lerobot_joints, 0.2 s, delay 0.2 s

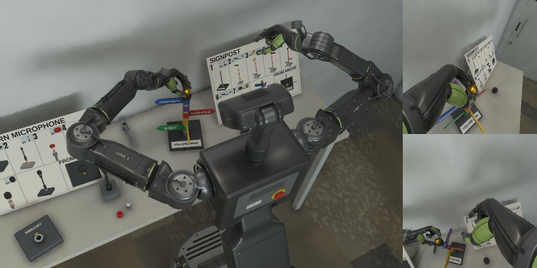R joints 92 79 -40 133 -89 79 -79, 382 -222 499, 33 70 -64, 90 -43 0, 26, tips 15 18 124, 15 76 126, 6 43 74, -10 40 66, -21 39 60. L joints 102 43 -103 101 130 -37 15, 451 13 297, -42 -52 -75, -78 63 0, 19, tips 16 -30 124, 25 -64 125, 5 -63 124, -9 -40 61, -21 -40 55. Torso joints 459. Base. Camera -491 480 1590, 48 -28 -83, -44 -90 5
{"right_j1.pos": 91.9, "right_j2.pos": 79.5, "right_j3.pos": -40.4, "right_j4.pos": 132.7, "right_j5.pos": -88.8, "right_j6.pos": 78.5, "right_j7.pos": -79.3, "right_grip.pos": 27, "right_thumb_x.pos": 15.1, "right_thumb_y.pos": 18.0, "right_thumb_z.pos": 124.3, "right_index_x.pos": 15.0, "right_index_y.pos": 75.5, "right_index_z.pos": 125.7, "right_middle_x.pos": 5.9, "right_middle_y.pos": 43.1, "right_middle_z.pos": 74.1, "right_ring_x.pos": -9.7, "right_ring_y.pos": 40.0, "right_ring_z.pos": 65.8, "right_little_x.pos": -21.4, "right_little_y.pos": 39.3, "right_little_z.pos": 59.6, "left_j1.pos": 101.9, "left_j2.pos": 43.1, "left_j3.pos": -103.0, "left_j4.pos": 101.3, "left_j5.pos": 129.8, "left_j6.pos": -37.1, "left_j7.pos": 14.7, "left_grip.pos": 19, "left_thumb_x.pos": 15.5, "left_thumb_y.pos": -29.8, "left_thumb_z.pos": 124.0, "left_index_x.pos": 24.5, "left_index_y.pos": -64.3, "left_index_z.pos": 125.4, "left_middle_x.pos": 4.6, "left_middle_y.pos": -62.7, "left_middle_z.pos": 124.3, "left_ring_x.pos": -9.5, "left_ring_y.pos": -40.1, "left_ring_z.pos": 60.7, "left_little_x.pos": -20.8, "left_little_y.pos": -40.0, "left_little_z.pos": 54.9, "t1.pos": 458.8, "forward.pos": 0.0, "left.pos": 0.0, "turn_left.pos": 0.0}

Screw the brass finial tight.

{"right_j1.pos": 91.8, "right_j2.pos": 79.5, "right_j3.pos": -40.4, "right_j4.pos": 132.6, "right_j5.pos": -88.8, "right_j6.pos": 78.5, "right_j7.pos": -79.4, "right_grip.pos": 27, "right_thumb_x.pos": 15.2, "right_thumb_y.pos": 17.7, "right_thumb_z.pos": 124.3, "right_index_x.pos": 14.9, "right_index_y.pos": 75.9, "right_index_z.pos": 125.7, "right_middle_x.pos": 5.8, "right_middle_y.pos": 43.3, "right_middle_z.pos": 74.1, "right_ring_x.pos": -9.7, "right_ring_y.pos": 39.9, "right_ring_z.pos": 65.8, "right_little_x.pos": -21.2, "right_little_y.pos": 39.4, "right_little_z.pos": 59.7, "left_j1.pos": 96.2, "left_j2.pos": 39.4, "left_j3.pos": -96.5, "left_j4.pos": 92.9, "left_j5.pos": 135.4, "left_j6.pos": -48.1, "left_j7.pos": 1.7, "left_grip.pos": 4, "left_thumb_x.pos": 19.0, "left_thumb_y.pos": -61.3, "left_thumb_z.pos": 110.6, "left_index_x.pos": 21.4, "left_index_y.pos": -46.6, "left_index_z.pos": 119.3, "left_middle_x.pos": 5.7, "left_middle_y.pos": -48.8, "left_middle_z.pos": 118.3, "left_ring_x.pos": -9.4, "left_ring_y.pos": -41.0, "left_ring_z.pos": 57.5, "left_little_x.pos": -21.1, "left_little_y.pos": -40.8, "left_little_z.pos": 52.0, "t1.pos": 458.8, "forward.pos": 0.0, "left.pos": 0.1, "turn_left.pos": 0.0}
